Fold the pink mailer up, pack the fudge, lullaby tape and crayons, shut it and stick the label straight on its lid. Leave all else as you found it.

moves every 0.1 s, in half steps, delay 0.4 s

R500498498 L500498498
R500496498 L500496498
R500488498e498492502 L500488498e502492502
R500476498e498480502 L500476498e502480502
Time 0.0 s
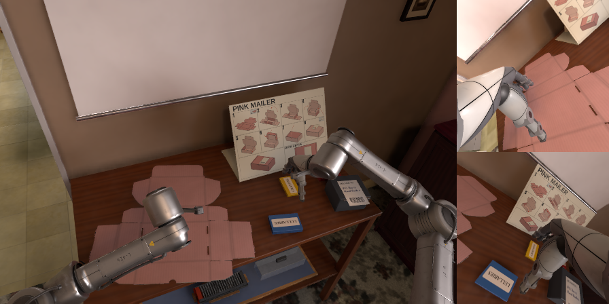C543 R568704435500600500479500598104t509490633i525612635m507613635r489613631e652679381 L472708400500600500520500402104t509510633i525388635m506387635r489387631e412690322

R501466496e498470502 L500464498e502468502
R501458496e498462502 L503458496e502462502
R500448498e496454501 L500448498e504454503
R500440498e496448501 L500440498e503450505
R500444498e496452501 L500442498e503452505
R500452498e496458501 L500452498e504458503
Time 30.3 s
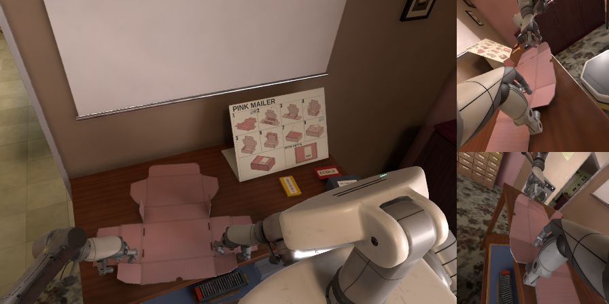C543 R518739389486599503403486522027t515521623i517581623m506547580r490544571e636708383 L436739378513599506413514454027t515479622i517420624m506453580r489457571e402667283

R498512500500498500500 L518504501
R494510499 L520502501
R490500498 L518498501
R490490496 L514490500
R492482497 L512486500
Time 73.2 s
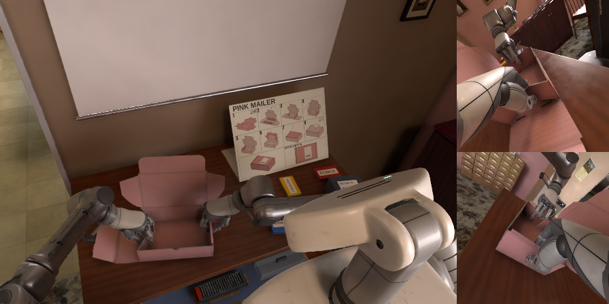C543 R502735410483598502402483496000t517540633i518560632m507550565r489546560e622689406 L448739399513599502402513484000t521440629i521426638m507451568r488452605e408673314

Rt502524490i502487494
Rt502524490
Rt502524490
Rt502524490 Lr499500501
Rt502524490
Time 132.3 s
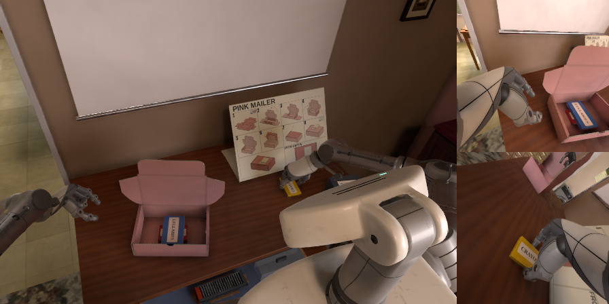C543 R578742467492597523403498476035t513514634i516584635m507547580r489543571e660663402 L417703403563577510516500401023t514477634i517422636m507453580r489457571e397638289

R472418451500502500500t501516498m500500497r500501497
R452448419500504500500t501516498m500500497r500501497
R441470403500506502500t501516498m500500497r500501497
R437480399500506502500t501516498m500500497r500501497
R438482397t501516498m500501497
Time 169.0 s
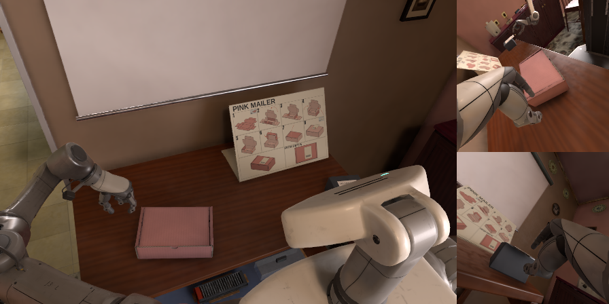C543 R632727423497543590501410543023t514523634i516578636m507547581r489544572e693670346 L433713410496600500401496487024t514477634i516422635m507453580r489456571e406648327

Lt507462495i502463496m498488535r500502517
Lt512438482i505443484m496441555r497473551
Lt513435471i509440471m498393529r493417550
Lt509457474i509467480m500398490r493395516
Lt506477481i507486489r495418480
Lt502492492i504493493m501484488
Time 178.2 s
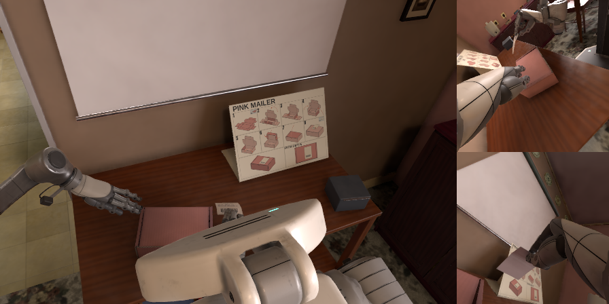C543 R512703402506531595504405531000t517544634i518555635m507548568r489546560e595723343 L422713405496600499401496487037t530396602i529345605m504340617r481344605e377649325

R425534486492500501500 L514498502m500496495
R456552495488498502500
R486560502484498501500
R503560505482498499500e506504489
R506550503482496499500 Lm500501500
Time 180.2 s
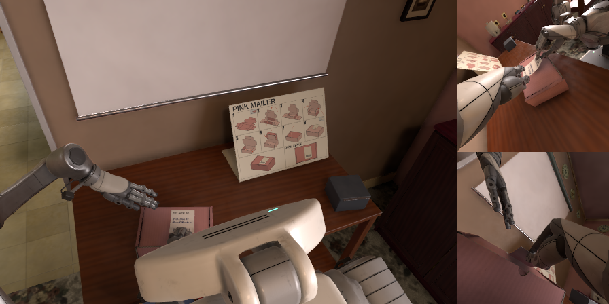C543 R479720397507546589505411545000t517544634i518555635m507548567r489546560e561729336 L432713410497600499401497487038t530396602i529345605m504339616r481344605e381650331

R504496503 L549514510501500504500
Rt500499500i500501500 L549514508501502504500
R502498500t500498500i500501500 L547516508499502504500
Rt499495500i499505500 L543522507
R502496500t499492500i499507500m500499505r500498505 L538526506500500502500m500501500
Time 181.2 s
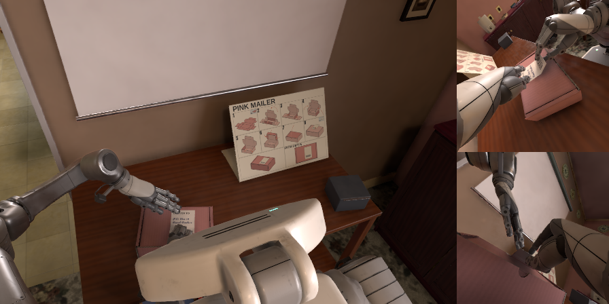C543 R479720397507546589505411545002t516537634i517562635m507548570r489544563e561729336 L450722413492600499401492488037t530396602i529345605m504340617r481344605e390653340

Rt500500501m500500502
Rt500501501m500500502 L502498498m500496495
Rt500502500m500500502 L502506498
L502512498500498500500m500494492
Rt501502500 L500520498m500500499
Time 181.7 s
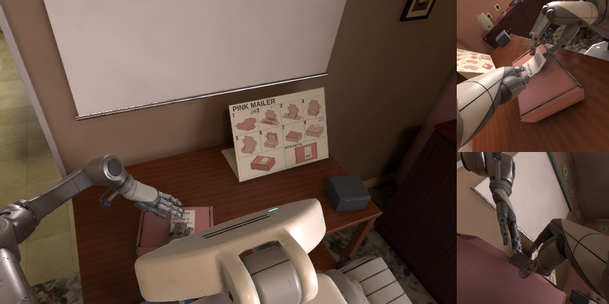C543 R479720397507546589505411545009t515531634i517565635m507547578r489543571e561729336 L451727413492600499401492488038t530396602i529345605m504339616r481344605e391656341

L498524500m500498497
Rt501503500 L494530497m499498497
L494532497m499498497
L498528498497500508500m498500499
Li500501501m498502502
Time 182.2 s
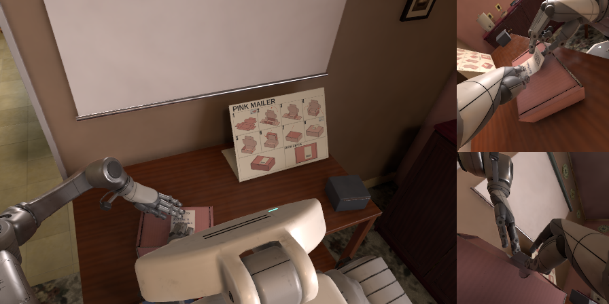C543 R479720397507546589505411545008t516532635i517565635m507547580r489543571e561729336 L451729413493600500401493487040t530396602i529345605m506335612r481344605e392658341

Rt501503499 Li500501501m498503502
Lm497503502
Li500501501m497503502r500502502
Li500501500m497502501r500502503
Lm497502501
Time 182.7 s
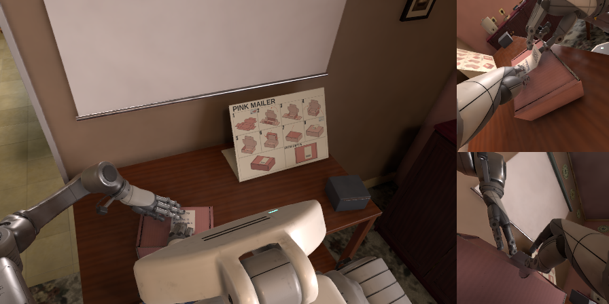C543 R479720397507545589505411545006t516534635i517565635m507547580r489543571e561728336 L449732413497600501401497487043t530396602i529344604m506330604r481342604e392662339

Li500501501m496502500
Li500502502m496501500
R503498496 Li500502502m496502500
R503498494 Lm497503502
R504498490t500501499 Li500500501m498505504r501503504
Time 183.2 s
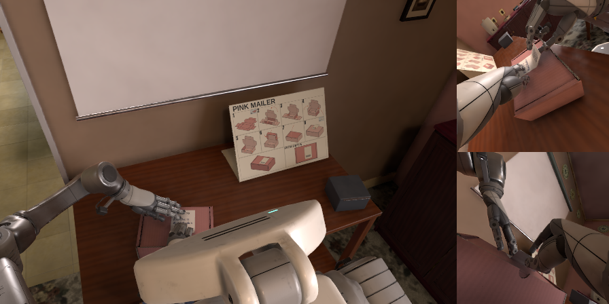C543 R479720397507545589505411545005t516535634i517565635m507547580r489543571e561729336 L449732414498600501401498487043t530396601i529344603m506329604r481342604e392662339

R502498488 Lm498505506
R502498486t500500501 Li500502502m499505507r502505506
R505500485t500500501 Li500504505m499506508
R504500488 Lt500501502m500506509
Li499503504m500507509r502505505
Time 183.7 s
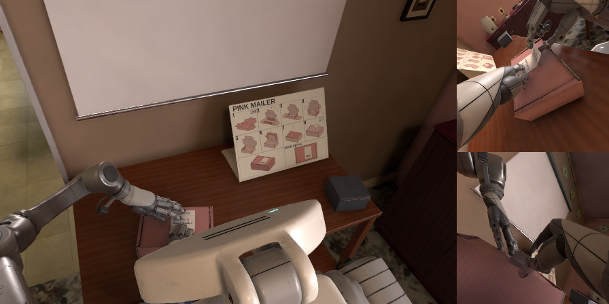C543 R479720396507545589505411545004t516536634i517565635m507547580r489543571e561729336 L449732414496600500401497487042t531395600i529343602m503330601r480341603e392662339

Li499504504m500507509
Lm500507510
Lt500501501i499503504m500508510
L501514496i499503504m500508510r501504505
R502500500 Lt500500499m501508510
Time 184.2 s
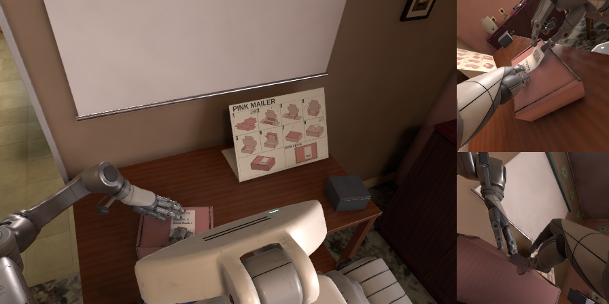C543 R479720393507545589505411545004t516536635i517565635m507547580r489543571e561729334 L450732414497600501401497487042t530395601i529344604m504330603r481343604e392662339

Lm501509511
Lr502505505
R502500500 Lm501510512
Lt500499500m501511513
Li498503503m501512514
R502496490t499497500i499503500 Lm501513515
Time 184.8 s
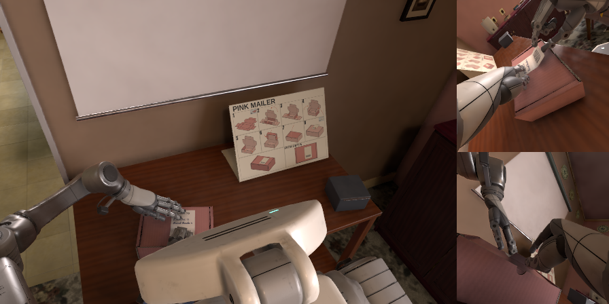C543 R479720394507545589505411545004t516536635i517565635m507547580r489543571e561729334 L450732414497600501401497487042t530396601i529345605m504330605r481343605e392662339

R504494474t499493500i499507500 Lm502514516
R522484463t498491500i499510500 L503498496i499502502m502515516
R553472460t499490499i500511500 L507468497m502516516
R584466471t498489499i500511500 L521458493i500499500m502515515r501503503
R599464488500500500500t498489500i500511500e589498502 L541470486i501498498m501512511r499498498
R605464503t498489500i500511500e595490511 L541498484499498506500t500501501i501498498m500506505r499496496
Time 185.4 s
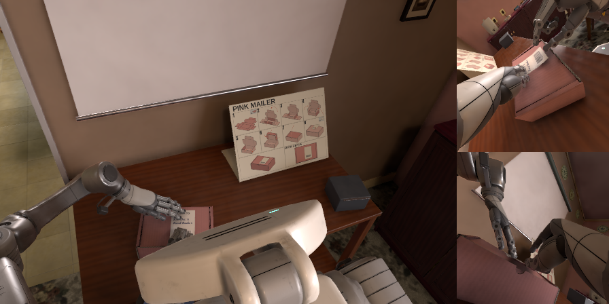C543 R479719391507546589505411545009t516533635i516568635m507547580r489543571e561729333 L450732414498600501401498487040t531395601i529346606m504331606r481345606e392662339

R605466515t499491500i500509500e597484514 L522524491499498504500i501500499m499492492r499496496
R604466521e597480514 Li500501500m499490490
R601468525e597476514 L502500498m499492492
R580474521e575478510 L482480499i500497495m499497497
R543486509e538486506 L440480494m500497497
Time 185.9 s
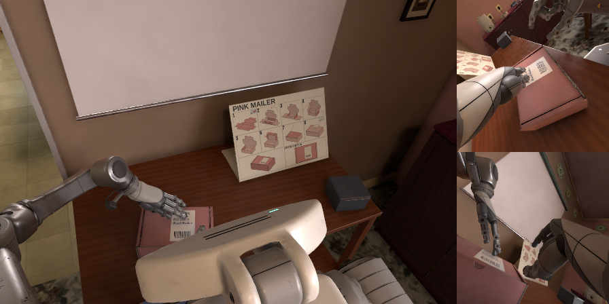C543 R499712386506546588505411546035t513516634i516586635m507547580r489543571e579730330 L456726412492600499401492487031t531395601i528347608m506348623r482346607e392656341

L426502492
L450526494
hold
L502490500
L507472479
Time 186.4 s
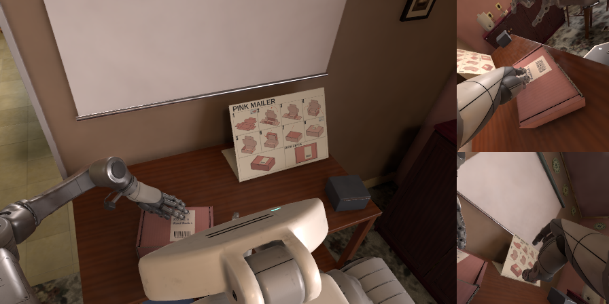C543 R520705391506546588505411546042t512511634i516591635m507547580r489543571e600725332 L452726411491600499401491486037t530396601i528349609m504335611r481344605e390655339

L509480445
L505504434
L499526459i500501500
Li501497496
L502492500
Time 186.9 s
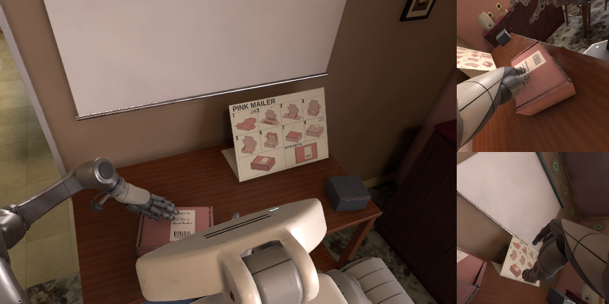C543 R520705390507546589505411546042t512511634i516591635m507547580r489543571e600725332 L446726410492600499401492486039t530396601i528348609m505334610r481344605e387655337

L528472503i501495493
L568478503i500496495
L577502502
L542526501i500501500
Li500497496
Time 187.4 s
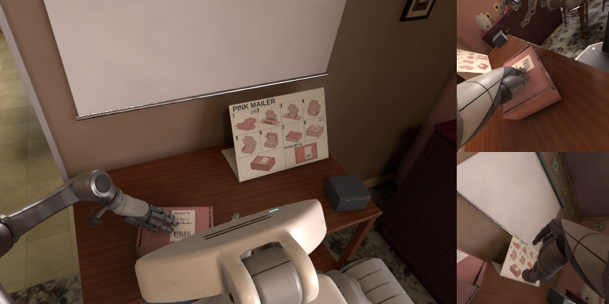C543 R519705390507546589505411546042t512511634i516591635m507547580r489543571e600725332 L446729401492600499401492486038t530396601i528349610m505333609r481344605e383656331

L500490498
L504472478
L507478444m500501501
L505504434i500501500
L499528459i501497496
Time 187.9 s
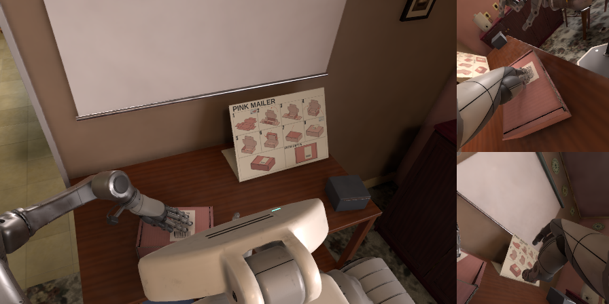C543 R520705390507546589505411546042t512511634i516591635m507547580r489543571e600725332 L457729402491600499401491486038t530396601i528350610m505333609r481344605e387656336

hold
L502492500
L482470499
L440476494
L426502492i500501500
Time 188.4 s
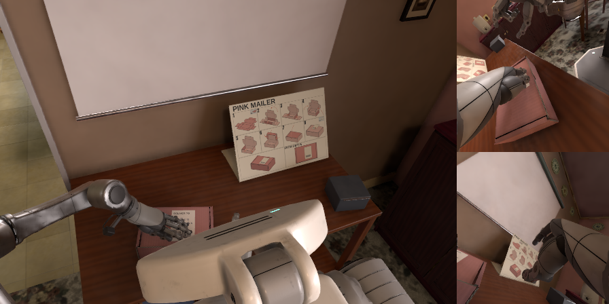C543 R520705390507546589505411545042t512511634i516591635m507547580r489543571e600725332 L457728392491600500401491486037t530396601i528350611m505335610r481344605e382654331

L452530494i500497496
L482510497
L494452501
L473410502
L439412500i500501500
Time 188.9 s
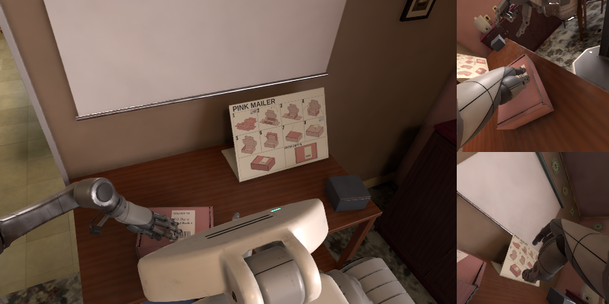C543 R520705390507546589505411546042t512511634i516591635m507547580r489543571e600725332 L448726392492600499401491486038t530396601i529349609m505334610r481344605e378653326

L413428498i500497496
L401436500
L421450501i501495494
L461472502
hold
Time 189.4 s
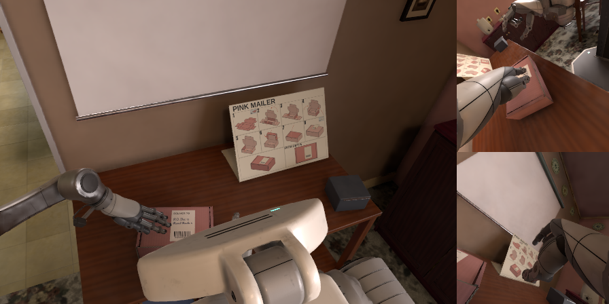C543 R520705390507546589505411546042t512511634i516591635m507547580r489543571e600725332 L440716392491600499401491486038t530396601i528349609m505334610r481344605e374647322

Li500501500
L502500498i500497496
hold
hold
L501500496
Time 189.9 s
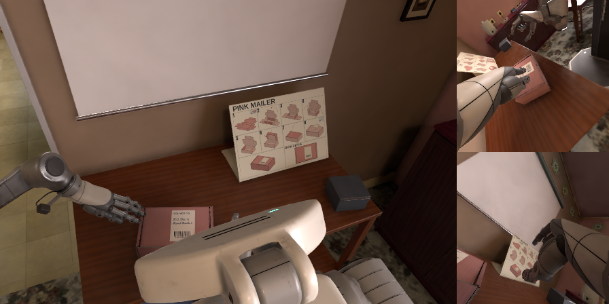C543 R519705390507546589505411546042t512511634i516591635m507547580r489543571e600725332 L424706393492600499401492486038t530396601i529348608m505334610r481344605e371642316

Li500501500
Li500497496
hold
Li501495494
hold
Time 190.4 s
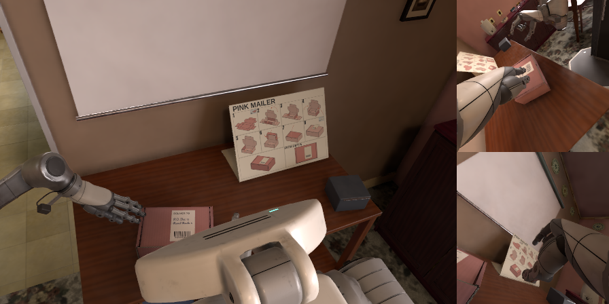C543 R519705390507546589505411546042t512511634i516591635m507547580r489543571e600725332 L424706393491600499401491486038t530396601i528348608m505334610r481344605e371642316

hold
Li500501500
hold
Li500497495
hold
hold
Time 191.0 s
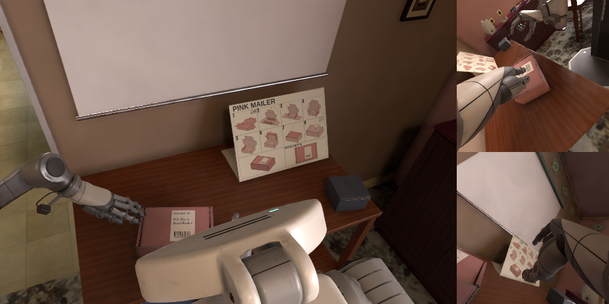C543 R519705390507546589505411546042t512511634i516591635m507547580r489543571e600725332 L424706393491600499401491486039t530396601i529348608m505334610r481344605e371642316

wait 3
Li500501500
Li501497496
hold
hold
Li500496495
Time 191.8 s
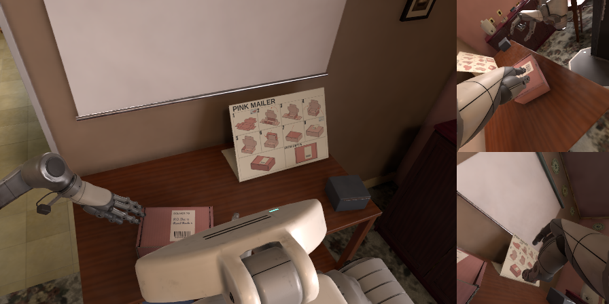C543 R519705390507546589505411546042t512511634i516591635m507547580r489543571e600725332 L424706393491600499401491486038t530396601i528348609m505334610r481344605e371642316

hold
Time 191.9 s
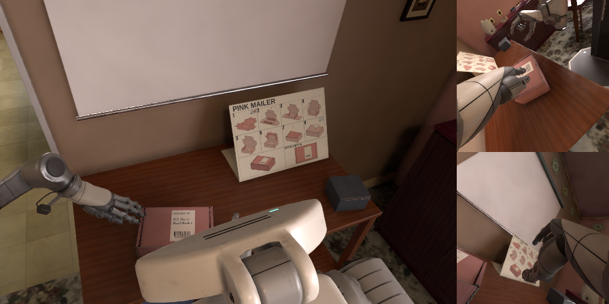C543 R519705390507546589505411546042t512511634i516591635m507547580r489543571e600725332 L424706393491600499401491486038t530396601i528349610m505334610r481344605e371642316

hold
Li500501500
hold
Li501496495
Li501494493
hold
hold
Li500501500
hold
Li500501500
Li500495494
done
